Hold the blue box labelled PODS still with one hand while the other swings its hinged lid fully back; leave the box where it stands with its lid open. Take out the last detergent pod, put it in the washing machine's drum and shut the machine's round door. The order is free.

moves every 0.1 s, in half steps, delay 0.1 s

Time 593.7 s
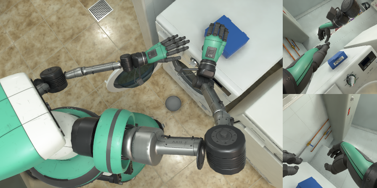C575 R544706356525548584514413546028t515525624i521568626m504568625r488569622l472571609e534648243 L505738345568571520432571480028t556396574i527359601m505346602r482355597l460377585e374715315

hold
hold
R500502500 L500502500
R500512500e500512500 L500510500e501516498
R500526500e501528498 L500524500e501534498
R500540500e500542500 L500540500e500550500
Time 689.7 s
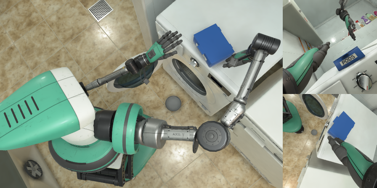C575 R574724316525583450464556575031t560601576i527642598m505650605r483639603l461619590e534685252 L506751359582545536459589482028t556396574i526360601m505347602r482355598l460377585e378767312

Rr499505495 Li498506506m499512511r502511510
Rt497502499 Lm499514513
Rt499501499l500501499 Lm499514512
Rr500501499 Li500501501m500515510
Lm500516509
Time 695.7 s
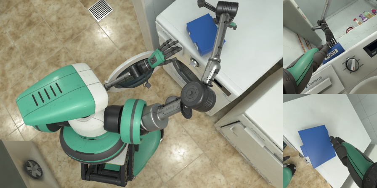C575 R550737365476589461553546571030t556604574i527643597m505654601r482645597l460623585e524691286 L506771359581546536458589482000t556396574i525367608m504400625r484366608l460377585e380796312

R480504538507538498500
R480504538506538499500
R481504536504538498500
R481504533504534498500e491502524
R482502529504530498500e499510517
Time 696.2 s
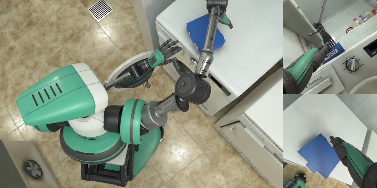C575 R545738376466590474575543551030t556604574i527643597m505654601r482645597l460623585e520689293 L506771359581546536458589482000t556396574i525367608m504400625r484366608l460377585e380796312

R488502521504524498500e502510514
R493502515503516500500e500506510
R495500506501508498500e499502504
hold
R498500499500500500500
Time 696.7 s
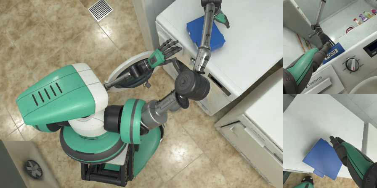C575 R542738380463591482582541539030t556604574i527643597m505654601r482645597l460623585e520690296 L506771359582546536458589482000t556396574i525367608m504400625r484366608l460377585e380796312

hold
hold
Le494496511
Le488492524
Le485488534
L498502499e484486536
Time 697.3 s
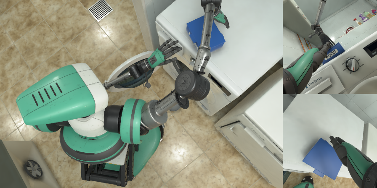C575 R542738380463591482582541540030t556604574i527643597m505654601r482645597l460623585e520690296 L506771359582546536458589482000t556396574i525367608m504400625r484366608l460377585e379795315

Le484482539
Le485478542
L501500498e485474547
Le484468552
Le485460554
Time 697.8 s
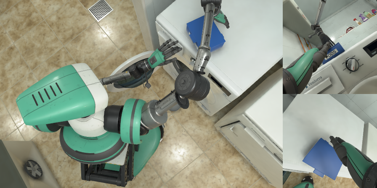C575 R542739380463591482582541540030t556604574i527643597m505654601r482645597l460623585e520690296 L506771359581545536458589482000t556396574i525367608m504400625r484366608l460377585e375790325

L498500499e485452557
Le488442560
Le493434561
L500500500e498432554
Le499454533
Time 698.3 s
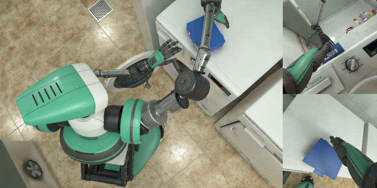C575 R542738380463591482582541540030t556604574i527643597m505654601r482645597l460623585e520690296 L506771359582545536459589482000t556396574i525367608m504400625r484366608l460377585e372777339

hold
hold
hold
L500500500
R499506502 L504500501
R496520505500502500500 L512502504498500499500
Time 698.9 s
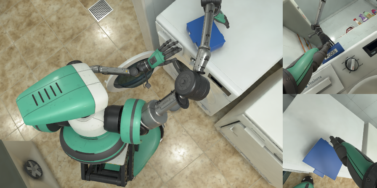C575 R542739380463591482582541540030t556604574i527643597m505654601r482645597l460623585e520690296 L506771359582545536459589482000t556396574i525367608m504400625r484366608l460377585e372772343

R491538505500504500500 L519504505498500496500
R485548506500506500500 L521506506499500494500
R479542501 L521504506499500494500
R474522494 L521504506499500494500e522500492
R470506489 L522504505498500496500e522492497
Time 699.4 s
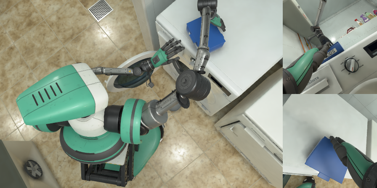C575 R539748381463591483583541537030t556604574i527643597m505654601r482645597l460623585e521692296 L510772360583543535461590481000t556396574i525367608m504400625r484366608l460377585e376774341

R472500488502502501500 L519504505498500496500e521490499
R478502490 L515504504e516494500
R489500494500500500500
hold
R500498500
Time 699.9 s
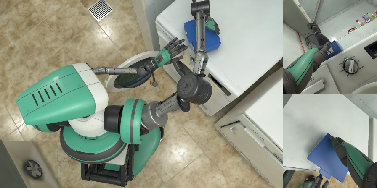C575 R534749379462591484584541536030t556604574i527643596m505654601r482645597l460623585e521690293 L515774361584541535464591480000t556396574i525367608m504400625r484366608l460377585e381772340

hold
hold
L498498509500504500500
L498494519499508502500
L501492524498510503500
L508492519498510503500
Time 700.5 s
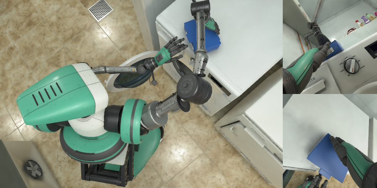C575 R534749379462591483584541537030t556604574i527643596m505654601r482645597l460623585e521690293 L514773363585542533463591480000t556396574i525367608m504400625r484366608l460377585e380772341

L513496513
L515498507
R498500499 L512500504
R497502498 L507500503502500501500
hold
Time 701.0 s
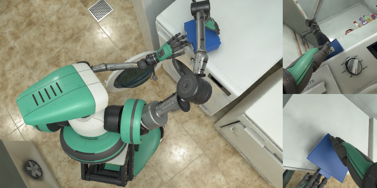C575 R534749379462591483584541537030t556604574i527643596m505654601r482645597l460623585e521690293 L517773366586543528461590481000t556396574i525367608m504400625r484366608l460377585e383770341

Ri500499501
hold
Ri500499502
Ri500499502 Lm500500501
Ri500499501 L503496500
L506494499
R496502499500500503500i500499502 L507494501499500502500
R494504498 L509498502498500503500i500501501m500497500
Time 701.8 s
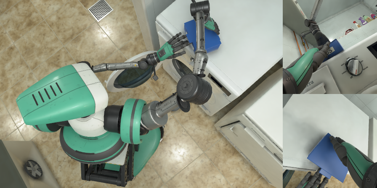C575 R533749379463591484584541537030t556604574i527644596m505654601r482645597l460623584e521690293 L518772367585543528460590482000t556396574i525368608m504402626r484366608l460377585e384770341

R491506495499500504500 L510500503498502503500i499503503m500495499r501500500
R488508496i500497504 L512502504499502504500i499505505m499492499r501499500
L512504504i500503503m499488499
Ri500495506l500498503 Li500498499m498487499r501499500
Ri500494508 Li501495496m498487499r502498499
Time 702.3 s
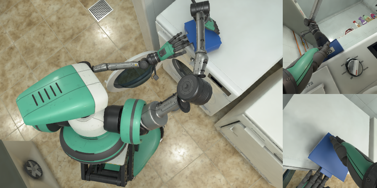C575 R533749379462591484583541537032t556604574i527649590m505654601r482646597l460625582e522691292 L519772367585544528460590482000t556396574i524370611m504403625r484366608l460377585e385769341

Ri500493509r500499501l500496505 Li501495495
Ri500492509 Li501494494m499501501r500493493
Ri500492509l500495505 Li502495495m499512502r497488487
Ri500492509l500496505 Lr496488487
Ri500492509l500496504 Li502495495m500509501r495488487
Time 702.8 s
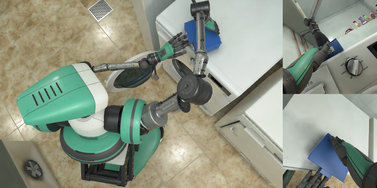C575 R533749379462591485584541537031t556604574i527647593m505654601r482645598l460623584e522691292 L519772367585544528460590481000t556396574i525366607m503407625r485364606l460377585e385769340

Ri500491509 L510498503498502506500i502495495m500508501r493488487
R487510494496500505500i499491509l500497503 Li503495495m500509501r492488487
R487510494i499490509l500497503 Lr491489487
Ri500491509 L509498505i503495495r491489487
Ri500493507l500497504 Lr490489487
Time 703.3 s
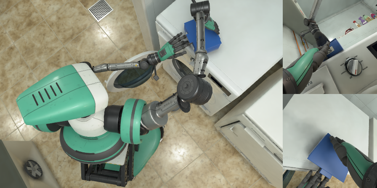C575 R533749379462591484584541537030t556604574i526644596m505654601r482645598l460623584e522691292 L519772367585544528460590481000t556396574i526365606m503408625r483363605l460377585e385770340

Ri500493506 Li501495495r496492491
Ri500492506 Li499495494m500506501r506499500
Ri500493506l501495506 Li497495494m500505501r508502504
Ri500496504 Li496495494r510506508
Li496495494r513510511
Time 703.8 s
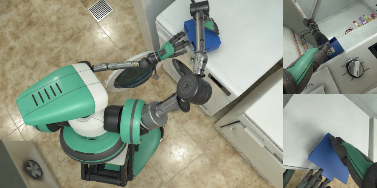C575 R533749379462591483583541537028t556604574i527640599m505654601r482645598l460624584e522690293 L519771367585544528459589481000t556396574i526359600m504416625r478352594l460377585e385768341

Rl500494506 Li498495494m500509502r513510510
Li501496494m499508503
Ri500497504 Li504497496r498499499
R494508498 Li507498497r489494494
Ri500497504l500494506 Li508498496m500505501r487492491
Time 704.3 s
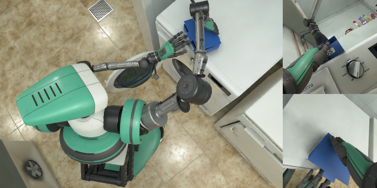C575 R533749379462591483583541537029t556604574i527641598m505654601r482645598l460624584e521690293 L519770367585544528460590481000t556396574i526354595m503419627r489360603l460377585e385768341

Ri500496505l500494507 Li506501500r492496495
Li502502503r500499500
Ri500495506l501494507 Li496501501r503501502
Li491499499r503501502
Ri500495506 Li488501501
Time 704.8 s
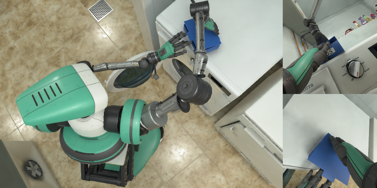C575 R533749379462591483583541537029t556604574i527643597m505654601r482645598l460623584e522691292 L519770367585544528460590482000t556396574i530357597m503419627r481355598l460377585e385768341

Ri500496505 Li488502502r501501501
Li492503503
Ri500496505 Li502501501
Li508499500
R492508497498502506500i499495506 L508510503498502503500i509498499r501499498e507490501
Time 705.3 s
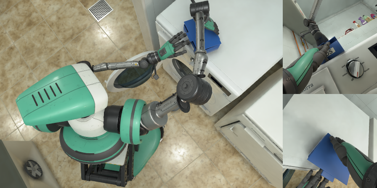C575 R533749379463591484583541537030t556604574i527644596m505654601r482645598l460623585e522691292 L519770367585544528460590482000t556396574i519360601m503419627r482357600l460377585e385768341

R494506498497502508500l500494506 L510506503499502502500r501498497e509488502
R494504498497502508500 L512502504498500499500e512486502
R496504499495502509500l500494506 L512500504500500497500r500497497e514488501
R496502499497502510500 L512498504501502496500r500498499e513488500
R496500499497502510500 L512496504501502496500r499501501
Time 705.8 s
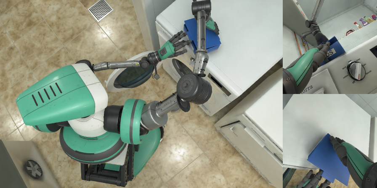C575 R533748379460590483582544536030t556604574i526644597m505654601r482645598l460622586e522691293 L520769367587541529463591482000t556396574i526358598m503426626r483355597l460377585e386766342

R496500499495502509500l501495505 L510492503501500496500r499502503
R496500499495500509500i500495505 L510490503501500496500r498501501
R496498499497500507500l501496504 L510488503502500494500r499498497
R494498498497502507500 L510488503502500494500i500499499r500500499
R494500498498502506500i500498502l501497503 L509488502m499494503r501500500
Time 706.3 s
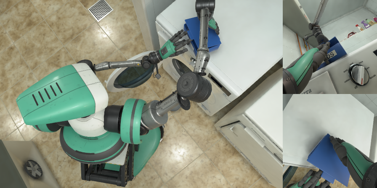C575 R534747379455587481580549536028t556604574i526641600m505654601r482645598l460621587e521692295 L522767368589536529468593484000t556396574i526358599m504435625r482356599l460377585e388765341

Ri501499501 L506492499501502498500m499497503r501500500
Rl501497503 Li500499499m500499503
Ri501499501 Lm500500502
Ri500500501l501497503 Lm500501502
Ri500500501 Lm500500501
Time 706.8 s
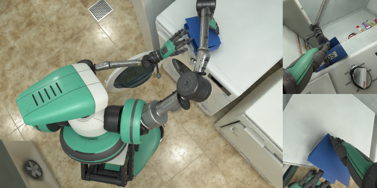C575 R533746379454587480579550535029t556604574i527642598m505654601r482645598l460621586e521692295 L522765368589534529469594485000t556396574i526357598m504440625r483356599l460377585e389765341

Ri500499501l501498503
Ri500496504l500499502 L503502500i501499498
Ri499495505 Li501498497r502510509
Ri499494506 Li501497495r503513512
R494504498i499498501l500500499 Li501495494r503513511
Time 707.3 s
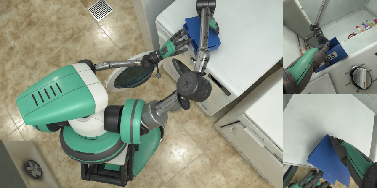C575 R534746379454587481579550535029t556604574i527643598m505654601r482645598l461622587e521692295 L522765368589534529469594485000t556396574i527358599m504443624r484361604l460377585e389765341

Ri499499500l500501498 Lr502514510
Ri499499499l500500499 Li500496494r502515509
Ri499499499 Lr501515508
Ri499498499l500501500 Li499498497r501511504
Ri499495503l500500501 Li499501501r500508503
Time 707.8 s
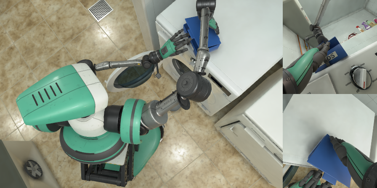C575 R533746379454587481579550535030t556604574i527644597m505654601r482645598l461622586e521692295 L522765368589534529469594485000t556396574i527355595m504443624r487383618l460377585e389765341

Ri499497500l499500500 Li500502503r500510503
Ri500502497 Lr500514504
Li500501501r501516505
Ri501503499l500499501 Lr501516505
Lr501516505
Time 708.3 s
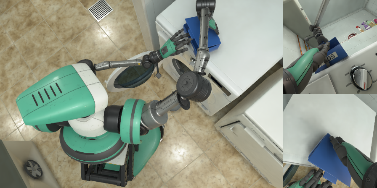C575 R533747379453586480579551535029t556604574i526643596m505654601r482645598l460624584e521692295 L522765368589534529469594486000t556396574i526358599m504445623r487387619l460377585e389764341

R502494501l500498502 Li500499499r501516504
R506480502i500499501 Lr501516504
R509462502503500500500 Li501498498
R510448497508496496500 Li501500499
R509444492513490493500l500501500 Lr501514504
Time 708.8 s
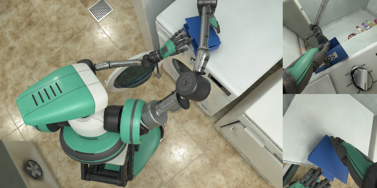C575 R534741379454587481579550536030t556604574i527643597m505654601r482645598l460622586e521691296 L522764368589534529469594486000t556396574i526357598m504445623r487388620l460377585e389764341

R507452485522486489500
R505462481526484487500 Li500499498r501513504
R502466478528482487500 Lr501512504
R502466478527482486500
R501466480527482486500 Li500497497
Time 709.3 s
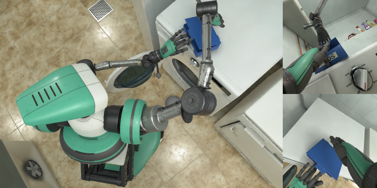C575 R535730375465594495577532555030t556604574i527643597m505654601r482645598l460623586e525690282 L522764368589534529469594486000t556396574i527360601m504445623r487388620l460377585e389764341

R501468480526482487500 Lr500513505
R501472483524484489500
R502476484520486491500e515526456 Lr500515504
R502482488515490491500e509520469 Lr501514504
R501488493509494495500 Lr501512503
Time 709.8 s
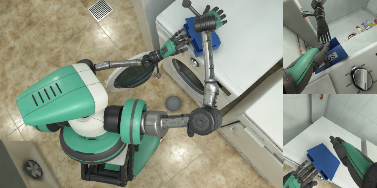C575 R536722371476596511571510570030t556604574i527643597m505654601r482645598l460623586e530697267 L522764368589534529469594486000t556396574i527358599m504444624r487388620l460377585e389764341

Lr501512503
hold
Lr501512503
Lr502513503
hold
Lr502514504
R503502502 Lr501515504
R503504502
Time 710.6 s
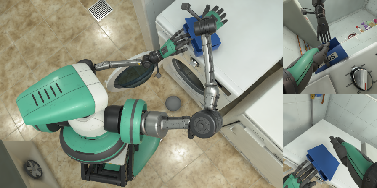C575 R536721370477596514570507571030t556604574i527643597m505654601r482645598l460623586e531699264 L522764368589534529469594486000t556396574i527358599m504444624r488388620l460377585e389764341

Lr500514504
hold
Lr500513504
Rl500502498
Rt507495503i499497504m500499502 Lr500512504
Rt522473517i497488514m500490510r501496504l500501499
Rt518443535i496474522m499473519r502487512l503496505 Lr501512504
